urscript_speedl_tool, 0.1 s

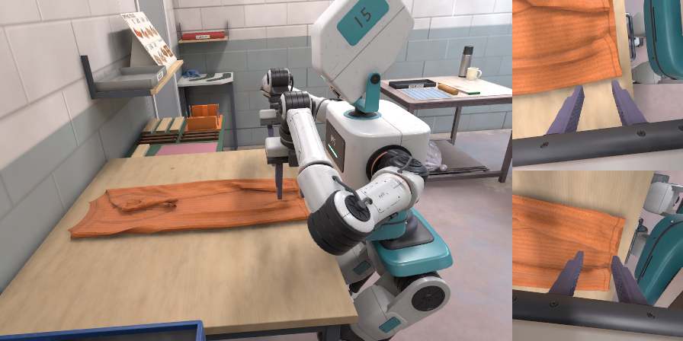R 63 464 1029, 2 96 -29, 100 -1 3, 50. L 69 459 819, -2 97 24, 100 1 7, 50. Base. Camera 694, -2 43 90, 100 5 0

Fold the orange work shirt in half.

speedl(in_tool([0.062, -0.010, -0.025, 0.02, 0.10, -0.05]), a=5) # right
rq_move(155) # right
speedl(in_tool([0.007, 0.008, 0.009, 0.00, 0.00, 0.04]), a=5) # left
rq_move(155) # left
set_base([0.000, 0.000, 0.00])
